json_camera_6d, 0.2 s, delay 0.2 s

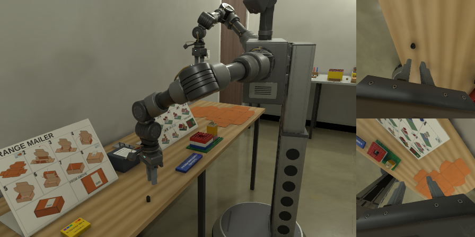R 130 -311 1635, 2 95 32, -39 -29 87, 55. L -101 238 1033, 4 95 32, -54 -25 80, 23. Base. Camera 633, -3 -95 -32
{"right": {"position": [0.130, -0.311, 1.635], "rotation": [-0.920, 0.147, -0.362, -0.390, -0.288, 0.875], "gripper": 0.055}, "left": {"position": [-0.101, 0.238, 1.033], "rotation": [-0.842, 0.205, -0.500, -0.539, -0.254, 0.803], "gripper": 0.023}, "base": [0.000, 0.000, 0.000]}

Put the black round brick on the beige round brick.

{"right": {"position": [0.130, -0.311, 1.635], "rotation": [-0.920, 0.148, -0.362, -0.390, -0.287, 0.875], "gripper": 0.055}, "left": {"position": [-0.118, 0.268, 1.010], "rotation": [-0.837, 0.199, -0.509, -0.546, -0.255, 0.798], "gripper": 0.023}, "base": [0.000, 0.000, 0.000]}
